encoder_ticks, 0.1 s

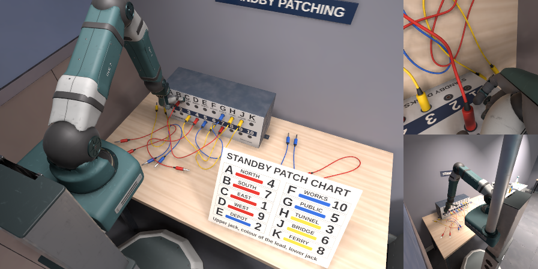R joints -11 56 107 -15 -103, 609 71 137, 63 -47 -61, 0 79 -61, 28, tips 17 18 107, 17 78 107, 7 44 67. Torso joints 792. Base. Camera -150 -433 963, 58 30 -76, 42 -91 -5
1922,2691,3270,1879,874,28,17,18,107,17,78,107,7,44,67,792,0,0,2048

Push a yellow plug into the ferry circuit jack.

1902,2647,3326,1867,876,32,15,15,107,16,79,107,7,44,73,793,0,0,2048
